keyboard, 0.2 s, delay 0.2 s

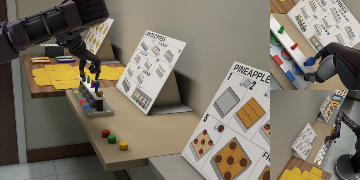R -159 331 1330, 1 100 0, 84 -1 55, 24, tips 13 13 105, 13 63 106, 6 36 62, -8 34 56, -18 33 50. Base. Camera 463, 0 27 96, 100 -1 0

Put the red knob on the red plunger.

> d8 r4 s27 q1 index -1 1 -1
